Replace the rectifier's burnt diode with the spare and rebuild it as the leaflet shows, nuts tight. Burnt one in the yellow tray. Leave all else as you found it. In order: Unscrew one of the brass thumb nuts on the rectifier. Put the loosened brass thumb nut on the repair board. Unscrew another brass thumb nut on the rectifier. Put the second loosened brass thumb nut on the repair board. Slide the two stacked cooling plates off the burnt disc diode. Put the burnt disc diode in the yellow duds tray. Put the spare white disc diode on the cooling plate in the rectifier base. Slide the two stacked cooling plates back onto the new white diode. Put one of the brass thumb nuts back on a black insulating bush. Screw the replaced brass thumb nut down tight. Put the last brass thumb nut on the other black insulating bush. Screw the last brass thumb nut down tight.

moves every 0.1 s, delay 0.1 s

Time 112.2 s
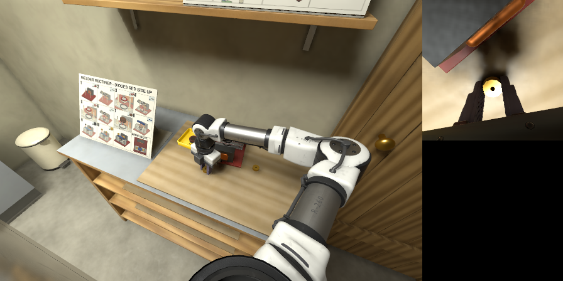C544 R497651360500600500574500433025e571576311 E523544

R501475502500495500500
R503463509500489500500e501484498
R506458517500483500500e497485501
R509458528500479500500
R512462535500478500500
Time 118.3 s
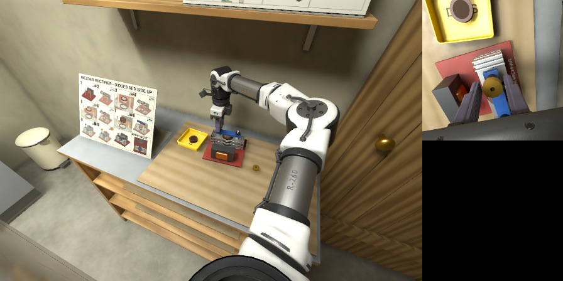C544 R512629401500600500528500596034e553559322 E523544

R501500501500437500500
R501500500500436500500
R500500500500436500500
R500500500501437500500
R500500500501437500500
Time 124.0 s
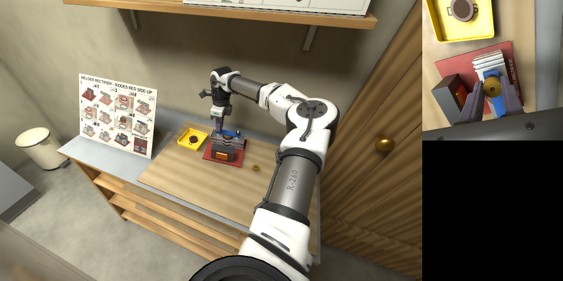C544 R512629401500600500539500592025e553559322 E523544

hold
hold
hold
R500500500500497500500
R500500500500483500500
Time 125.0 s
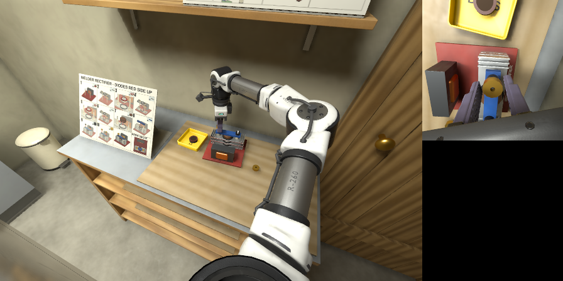C544 R512629401500600500488500599034e554561322 E523544

R500500500500437500500
R501500500501437500500
R500500500501436500500
R500500500500436500500
R499500500500436500500
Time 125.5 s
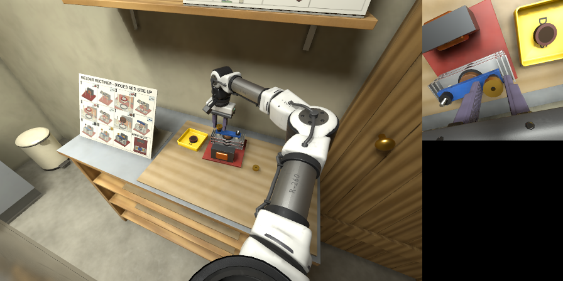C544 R513629401500600500406500533034e555564322 E523544

R500500501501436500500
R501501500501436500500
R500500500500437500500
R500500500500437500500
R499500500500436500500
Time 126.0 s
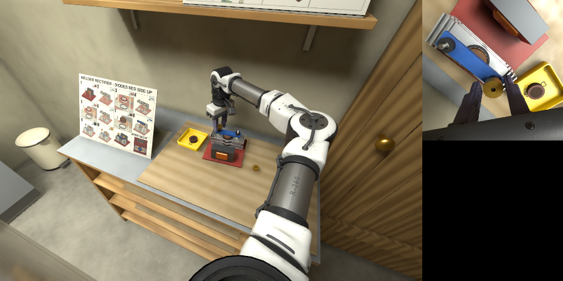C544 R513629401500600500429500430034e555567322 E523544

R500500500500436500500
R500500500500436500500
R500500500501437500500
R500500500501437500500
R500500500500436500500
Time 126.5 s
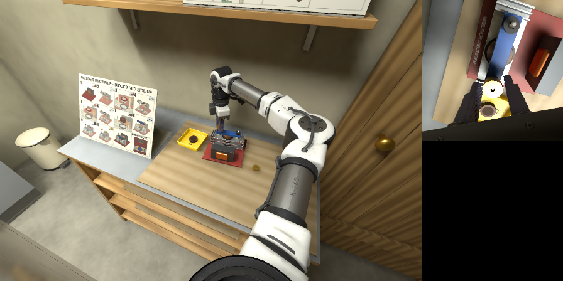C544 R513629401500600500532500405034e556569322 E523544

R500500500500436500500
R499500500500436500500
R500500500500438500500
R500501500500445500500
R500501500500456500466
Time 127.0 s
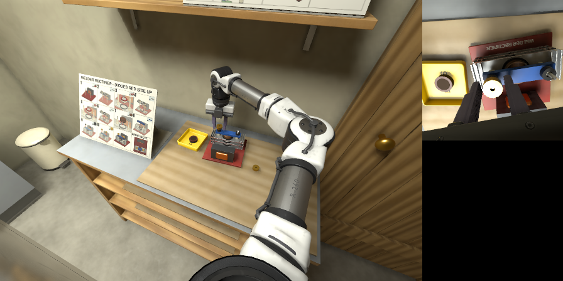C544 R512629401500600500599500487034e556571323 E523544

R500500500500473500500
hold
hold
hold
hold
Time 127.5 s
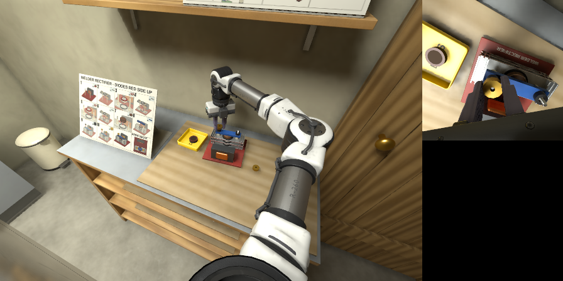C544 R512629401500600500596500529025e556572323 E523544

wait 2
R500500500500516500500
R500500500500534500500
R500500500500550500500
R500500500500558500500
R500500500500562500500
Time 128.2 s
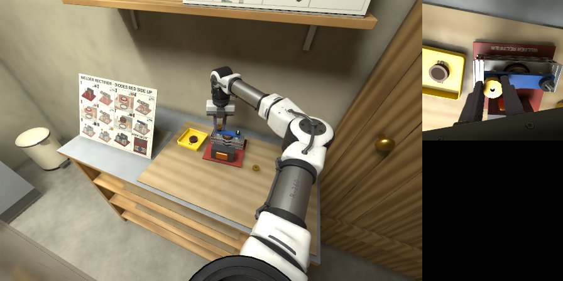C544 R512629401500600500599500488025e556571323 E523544

R500500500500563500500
R500500500499564500500
R500500500499564500500
R500500500499564500500
R500500500499564500500
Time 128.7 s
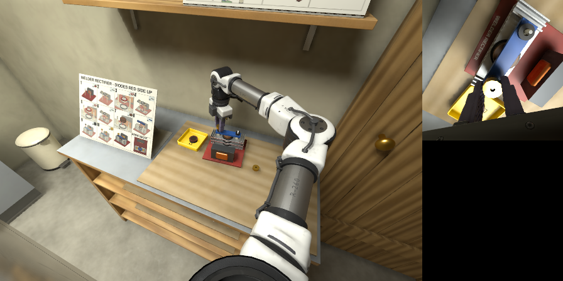C544 R512629401500600500534500406025e556569322 E523544

R500500500499564500500
R500500500499564500500
R500500500499564500500
R500500500499564500500
R500500500499563501500
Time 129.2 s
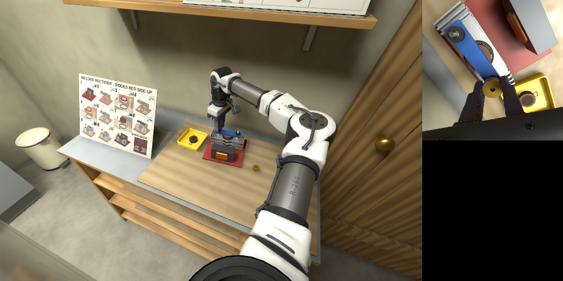C544 R512629401500600501430501428025e555567322 E523544

R500500500499563501500
R500500500499564501500e500498499
R500500500500564501500
R500500500500564501500
R500500500500564501500
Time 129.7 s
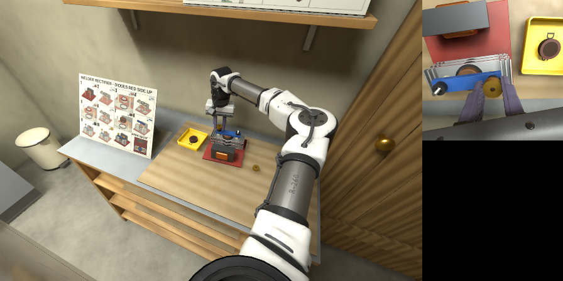C544 R512629401500600500405500531025e555565322 E523544

R500500500500564501500
R500499500500564501500
R500499500500564501500
R500499500500562501500
R500499500500555501500
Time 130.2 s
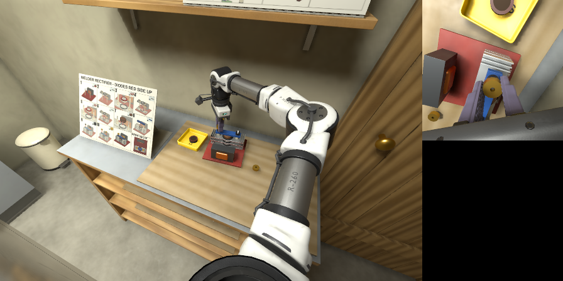C544 R512629401500600500486500599025e554561322 E523544

R500499500500544500510
R500499500500526500509
R501499500500511501500
hold
R500499500500500500500
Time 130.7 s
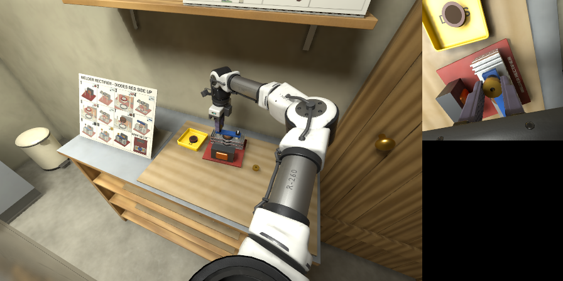C544 R512629401500600500548500588028e553559322 E523544

hold
R500501500500497500500
R500501500500483500500
R500500500500467500500
R500500500500452500500
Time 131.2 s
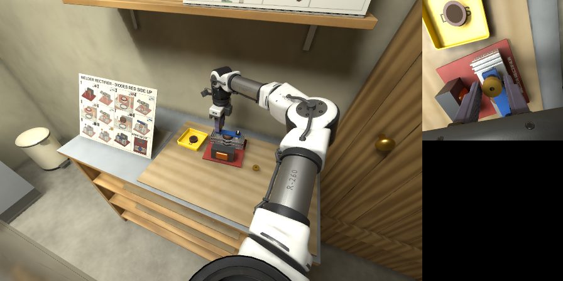C544 R513629401500600500540500591034e553559322 E523544

R500500500500443500500
R500500500500438500500
R500500500500436500500
R500500500501436500500
R500500500501436500500
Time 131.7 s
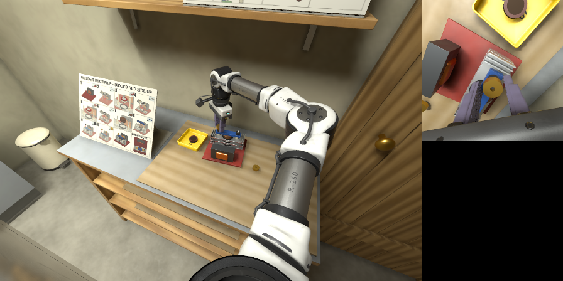C544 R512629401500600499447500585034e554563322 E523544

R500500500500436500500
R500501500500436500500
R500501500500436500500
R500500500501437500500
R500500500501437500500
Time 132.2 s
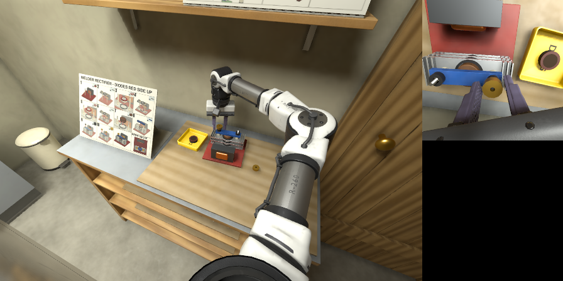C544 R512629401500600500401500489034e555566322 E523544

R500500500500436500500
R500500500500436500500
R500500500500436500500
R500500500500436500500
R500500500500436500500
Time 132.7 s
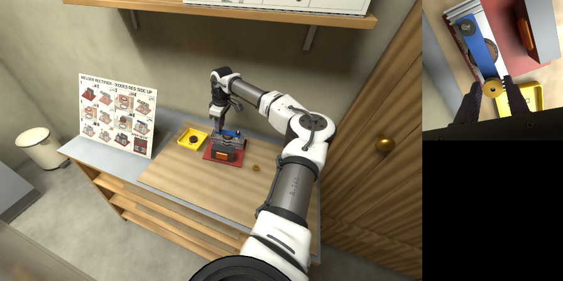C544 R513629401500600500466500406034e555568322 E523544

R500500500500437500500
R500500500500437500500
R500500500500436500500
R500500500501436500500
R500500500501436500500
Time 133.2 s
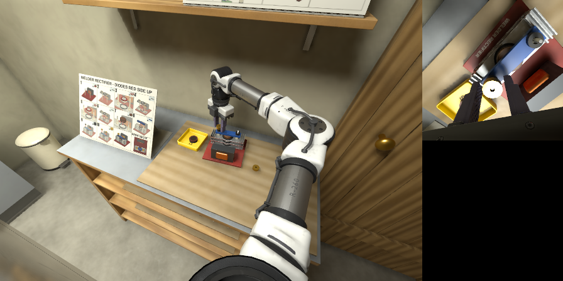C544 R513629401500600500570500428034e555570323 E523544

R500500500500438500500
R499500500500445500500
R499501500500456500466
R500500500500474500500
R500500500500489500500
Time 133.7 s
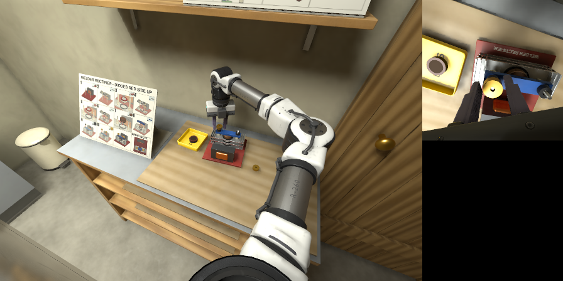C544 R512629401500600500598500519034e556571322 E523544

R500500500500498500500
hold
hold
hold
hold
R500500500500516500500
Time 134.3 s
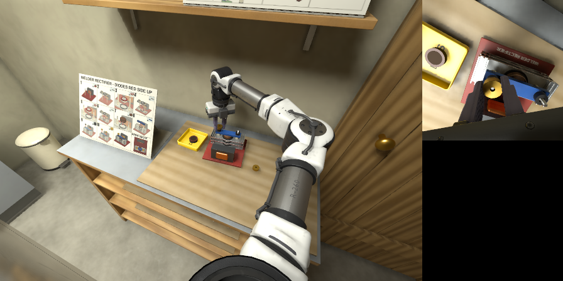C544 R512629401500600500596500528025e556572323 E523544

R500500500499534500500
R500500500499550500500
R500500500499558500500
R500500500500562500500
R500500500500564500500
